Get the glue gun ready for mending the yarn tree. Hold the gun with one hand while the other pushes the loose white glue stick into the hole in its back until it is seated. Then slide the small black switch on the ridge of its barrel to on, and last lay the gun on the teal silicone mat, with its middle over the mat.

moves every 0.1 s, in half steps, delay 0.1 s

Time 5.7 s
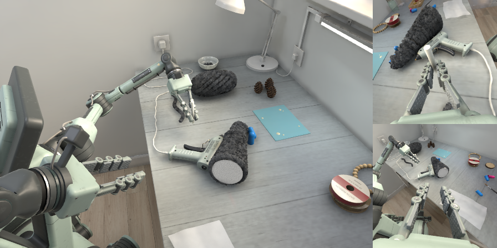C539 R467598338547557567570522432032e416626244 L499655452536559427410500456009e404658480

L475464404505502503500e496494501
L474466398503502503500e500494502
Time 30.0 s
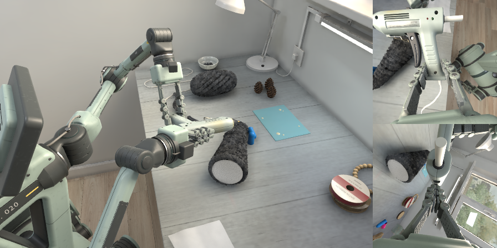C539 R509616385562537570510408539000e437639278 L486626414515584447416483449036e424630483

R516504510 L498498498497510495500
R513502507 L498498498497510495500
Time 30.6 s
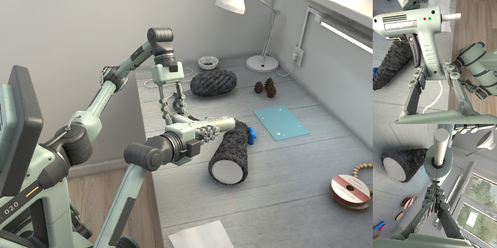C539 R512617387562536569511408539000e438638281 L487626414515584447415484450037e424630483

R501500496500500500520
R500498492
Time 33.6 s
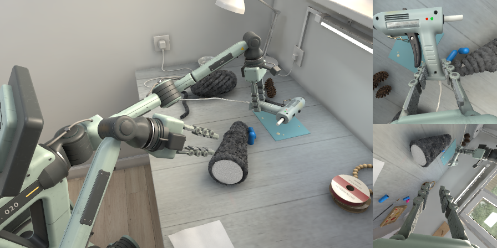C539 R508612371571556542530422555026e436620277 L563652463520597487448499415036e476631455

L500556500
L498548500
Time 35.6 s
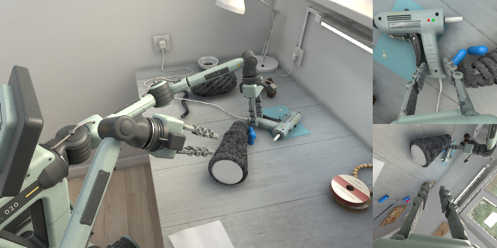C539 R508612371571556542530422555026e436620277 L563667463521597487450499414045e470635461

L491462504500498498500
L485456501504498493500
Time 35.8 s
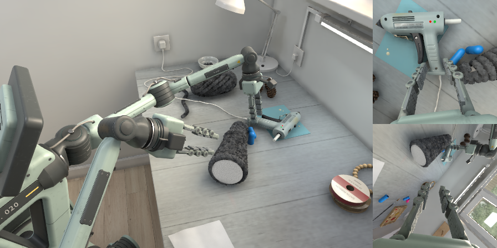C539 R508612371571556542530422555026e436620277 L563664464521597487451499413045e471635461

L480450498505500485500
L473446492509500477500
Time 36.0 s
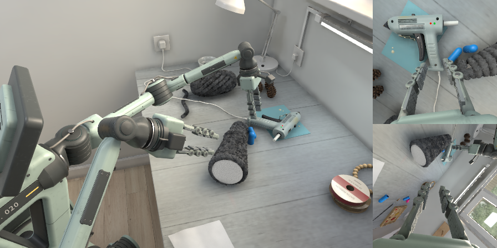C539 R508612371571556542530422555026e436620277 L561658464525596489451502413045e469634462

L468442489512500472500
L467444484513502470500e417478549
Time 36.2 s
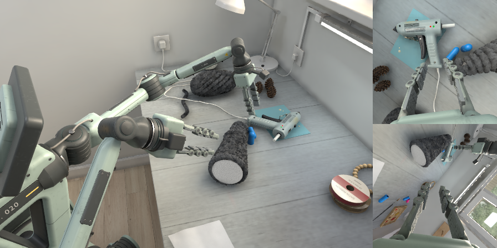C539 R508612371571556542530422555026e436620277 L557652463534594493452511413045e462632468

L469450485511502472500e430486537
L476462490509500479500
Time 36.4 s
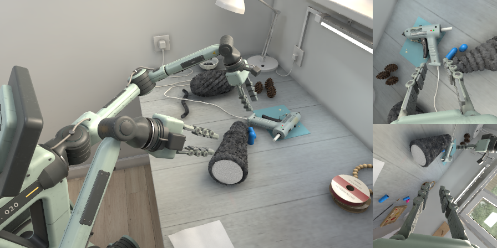C539 R508612371571556542530422555026e436620277 L554646461545589498454521414045e453629473

L485476495505500487500
L495490497
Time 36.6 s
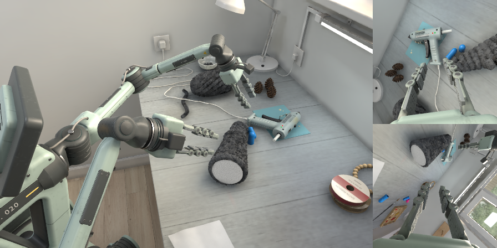C539 R508612371571556542530422555026e436620277 L551642460551586501456528415045e447628476

hold
hold
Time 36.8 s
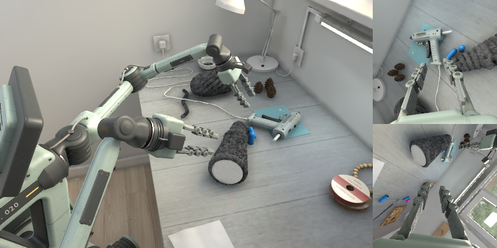C539 R508612371571556542530422555026e436620277 L551641460553585501456528415045e445628477

hold
hold
hold
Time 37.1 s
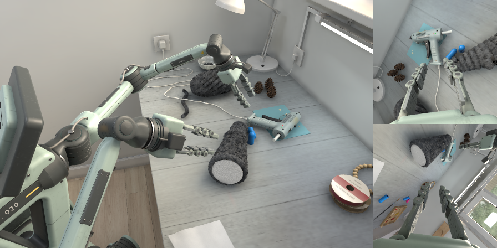C539 R508612371571556542530422555026e436620277 L551641460552585501456528415045e445628477

L500500500500500498500
hold
hold
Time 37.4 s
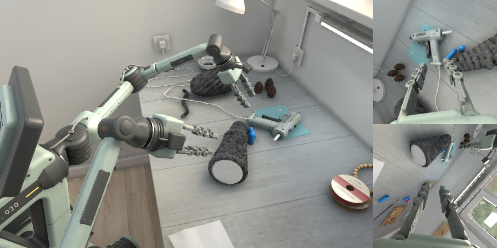C539 R508612371571556542530422555026e436620277 L551641460553585501456528415045e445628477

hold
hold
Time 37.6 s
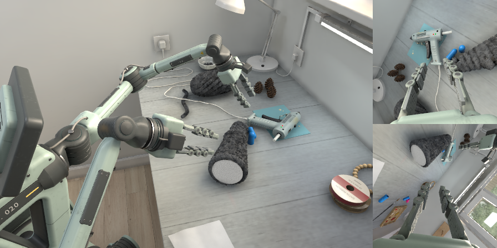C539 R508612371571556542530422555026e436620277 L551641460553585501456529415045e444628477

hold
hold
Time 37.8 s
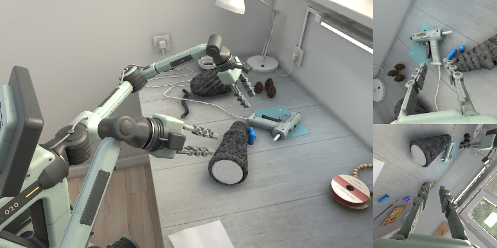C539 R508612371571556542530422555026e436620277 L551641460553585501456529415045e444628477

hold
hold
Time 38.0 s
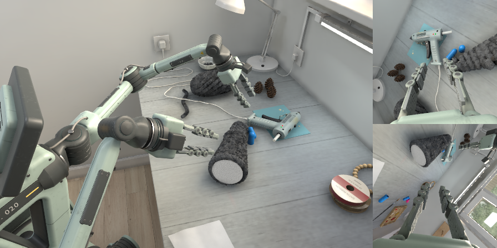C539 R508612371571556542530422555026e436620277 L551641460553585501456529415045e444628477

hold
hold
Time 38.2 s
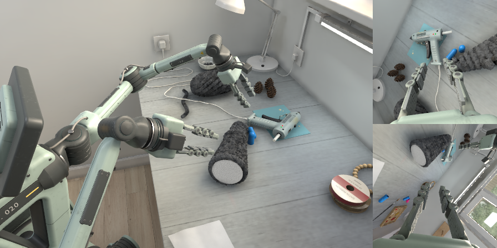C539 R508612371571556542530422555026e436620277 L551641460553585501456529415045e444628477

done
